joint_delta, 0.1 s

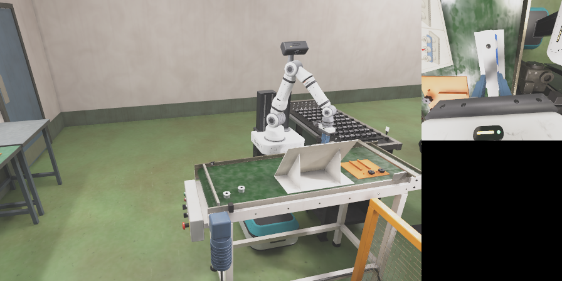R joints -34 11 126 -1 42 -62, 388 216 117, 1 0 -100, -100 -10 -1, 25. Torso joints 580. Base. Camera 1935 -857 932, -90 17 -41, 20 98 -3

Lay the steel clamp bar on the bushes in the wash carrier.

R503508499506499493488 B500500500
